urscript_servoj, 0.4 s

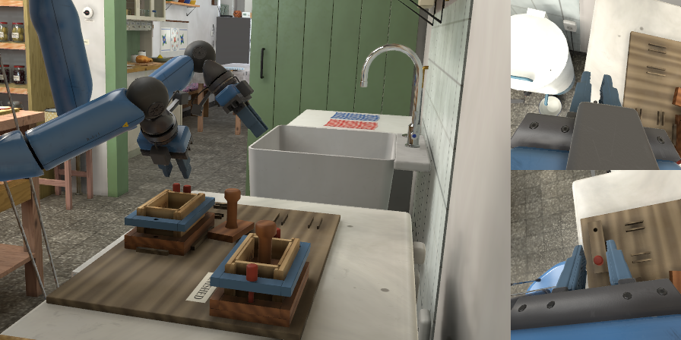R joints -37 7 108 33 -87 133, 389 164 107, 0 67 -74, 100 0 0, 31. L joints 31 3 125 21 -89 -23, 514 380 168, 68 -1 -73, 0 -100 1, 17. Torso joints 712. Base. Camera 825 -974 397, -22 95 -23, 97 24 4
servoj([-0.6386, 0.1259, 1.8840, 0.5712, -1.5247, 2.3250]) # right
rq_move(170) # right
servoj([0.5336, 0.0443, 2.1877, 0.3603, -1.5581, -0.4020]) # left
rq_move(209) # left
set_torso([0.712])
set_base([0.000, 0.000, 0.0000])

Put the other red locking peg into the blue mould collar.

servoj([-0.6380, 0.1145, 1.8460, 0.5741, -1.4835, 2.2977]) # right
